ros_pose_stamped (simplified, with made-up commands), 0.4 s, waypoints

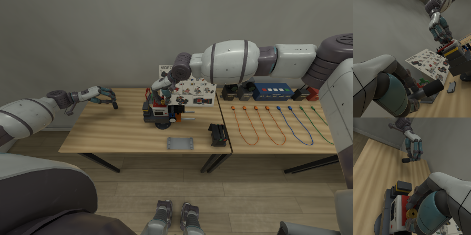R 557 157 223, -3 -4 -100, 30 95 -5, 18, tips 19 36 153, 33 74 155, 8 76 154. L 590 515 156, 40 -50 -77, -47 61 -64, 14, tips 22 -39 153, 34 -73 155, 9 -74 154. Base. Head 8 54. Camera 100 11 718, 58 8 -81, 14 -99 0
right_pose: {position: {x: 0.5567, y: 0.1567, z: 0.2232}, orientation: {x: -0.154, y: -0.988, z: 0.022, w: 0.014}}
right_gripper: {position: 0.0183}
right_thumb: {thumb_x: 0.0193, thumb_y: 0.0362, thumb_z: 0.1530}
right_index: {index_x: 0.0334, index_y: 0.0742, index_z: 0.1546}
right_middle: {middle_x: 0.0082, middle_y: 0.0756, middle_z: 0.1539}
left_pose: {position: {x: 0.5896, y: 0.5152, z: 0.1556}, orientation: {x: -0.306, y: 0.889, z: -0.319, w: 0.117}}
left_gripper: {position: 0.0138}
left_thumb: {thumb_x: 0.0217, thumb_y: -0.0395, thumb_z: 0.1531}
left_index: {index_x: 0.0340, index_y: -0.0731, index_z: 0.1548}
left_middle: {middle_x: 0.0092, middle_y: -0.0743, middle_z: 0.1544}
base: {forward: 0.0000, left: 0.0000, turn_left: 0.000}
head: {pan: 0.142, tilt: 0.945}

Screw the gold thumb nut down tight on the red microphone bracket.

right_pose: {position: {x: 0.5569, y: 0.1571, z: 0.2225}, orientation: {x: -0.416, y: -0.909, z: 0.013, w: 0.019}}
right_gripper: {position: 0.0034}
right_thumb: {thumb_x: 0.0214, thumb_y: 0.0485, thumb_z: 0.1501}
right_index: {index_x: 0.0323, index_y: 0.0687, index_z: 0.1529}
right_middle: {middle_x: 0.0086, middle_y: 0.0714, middle_z: 0.1525}
left_pose: {position: {x: 0.5901, y: 0.5153, z: 0.1562}, orientation: {x: -0.306, y: 0.889, z: -0.319, w: 0.117}}
left_gripper: {position: 0.0000}
left_thumb: {thumb_x: 0.0227, thumb_y: -0.0575, thumb_z: 0.1479}
left_index: {index_x: 0.0324, index_y: -0.0641, index_z: 0.1518}
left_middle: {middle_x: 0.0083, middle_y: -0.0656, middle_z: 0.1506}
base: {forward: 0.0000, left: -0.0001, turn_left: 0.000}
